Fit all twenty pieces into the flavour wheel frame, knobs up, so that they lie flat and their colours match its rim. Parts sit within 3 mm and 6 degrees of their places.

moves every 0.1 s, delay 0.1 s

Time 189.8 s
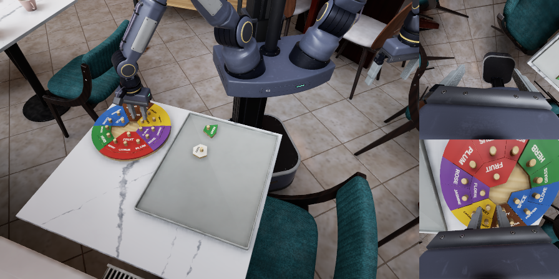C551 R440687427500600500402500520032e479563450 L631634414500600500402500478110e643550487

R555499497
R554499497
R553499497
R553499497
R554499496
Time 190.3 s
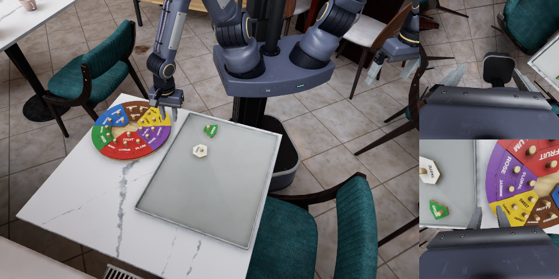C551 R468686425500600500402500520032e490557451 L631634414500600500402500478110e643550487

R552500497
R550500497
R545500498
R539500498
R527502498
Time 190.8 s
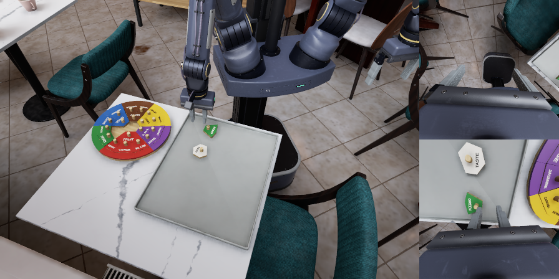C551 R493687423500600500402500520032e501554449 L631634414500600500402500478110e643550487

R519504499
R510504500
R504503501
R501502501
hold
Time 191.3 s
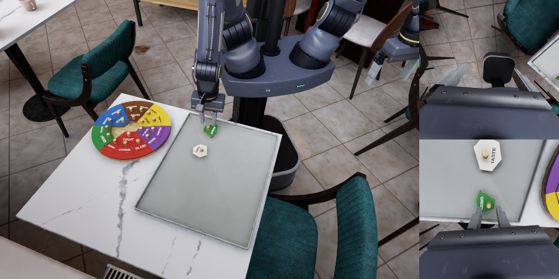C551 R498689422500600500402500520032e503555445 L631634414500600500402500478110e643550487

hold
hold
R500505500
R500511499
R500514499
R500511499
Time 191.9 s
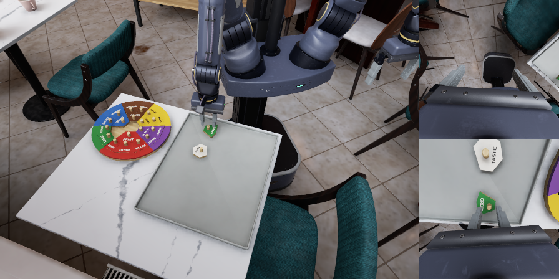C551 R498692422500600500402500520032e503558440 L631634414500600500402500478110e643550487

R500507500
R500503501500500500476
R500501501
R500501501
hold
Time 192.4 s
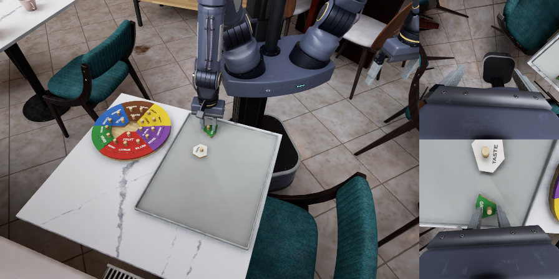C551 R498695422500600500402500520032e502560437 L631634414500600500402500478110e643550487

hold
hold
hold
R500499500500500500496
hold
hold
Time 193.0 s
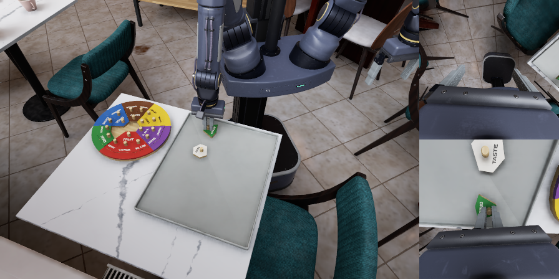C551 R498695421500600500402500520011e502560437 L631634414500600500402500478110e643550487

hold
R500492502
R500484502
R496477501499504500500
R490474500500509500500
